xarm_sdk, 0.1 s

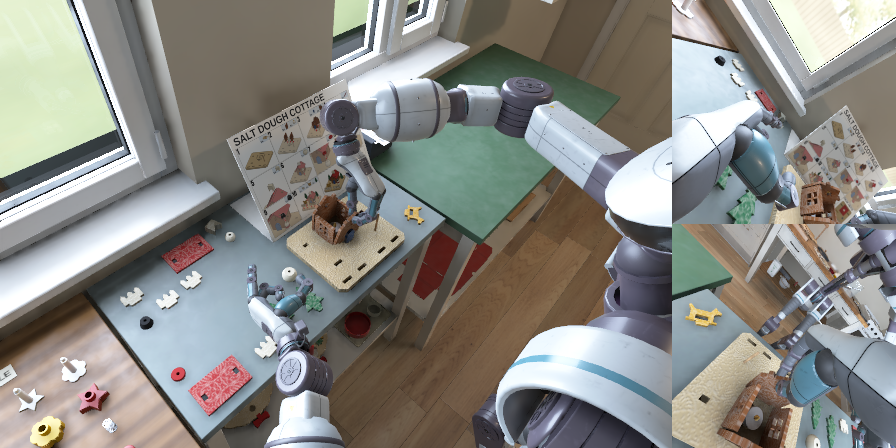R 673 -77 114, 5 21 -98, -100 -5 -7, 2, tips 23 49 152, 30 72 153, 5 71 152. L 659 180 102, 48 -87 -11, -84 -50 21, 57, tips 23 -19 140, 31 -139 150, 9 -54 93. Base. Camera 226 533 926, 42 -50 -75, -72 -69 6
right.set_servo_cartesian([673.3, -76.5, 113.8, -176.2, 11.9, -86.6])
right.set_gripper_position(16)
right.move_thumb(22.7, 49.1, 151.7)
right.move_index(30.1, 71.9, 153.4)
right.move_middle(5.3, 71.5, 151.8)
left.set_servo_cartesian([658.9, 179.7, 102.2, 118.0, -76.4, 1.8])
left.set_gripper_position(408)
left.move_thumb(22.7, -18.9, 140.1)
left.move_index(31.1, -138.8, 149.9)
left.move_middle(8.7, -54.1, 93.1)
base.move(0.0, 0.0, 0.0)

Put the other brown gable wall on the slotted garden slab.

right.set_servo_cartesian([679.3, -74.5, 110.2, -179.3, 11.1, -87.2])
right.set_gripper_position(0)
right.move_thumb(23.5, 67.5, 144.6)
right.move_index(29.5, 59.7, 148.7)
right.move_middle(6.2, 63.1, 147.7)
left.set_servo_cartesian([659.2, 179.9, 101.9, 117.9, -76.4, 1.8])
left.set_gripper_position(404)
left.move_thumb(22.8, -19.0, 140.1)
left.move_index(31.2, -138.2, 150.4)
left.move_middle(8.7, -54.6, 92.5)
base.move(0.1, -0.1, 0.0)
